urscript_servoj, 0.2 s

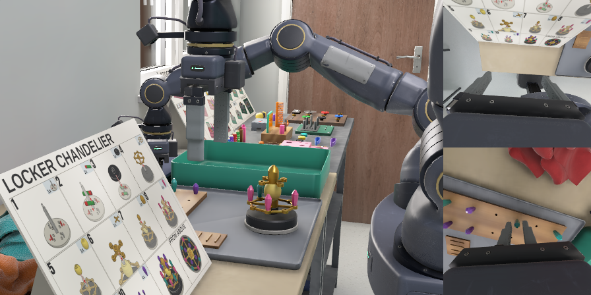R joints 1 67 8 46 -29 70 -10, 659 -186 56, 0 0 -100, 39 -92 0, 23. L joints -1 6 0 99 -21 76 7, 400 280 281, 0 0 -100, 0 -100 0, 110. Torso joints 513. Base. Camera 167 1071 461, 26 -94 -22, -96 -27 2
servoj([0.0212, 1.1699, 0.1415, 0.8074, -0.5106, 1.2283, -0.1794]) # right
rq_move(201) # right
servoj([-0.0225, 0.1095, 0.0034, 1.7307, -0.3609, 1.3266, 0.1185]) # left
rq_move(0) # left
set_torso([0.513])
set_base([0.000, 0.000, 0.0000])

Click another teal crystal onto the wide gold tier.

servoj([0.0276, 1.1893, 0.1373, 0.8106, -0.5129, 1.2030, -0.1776]) # right
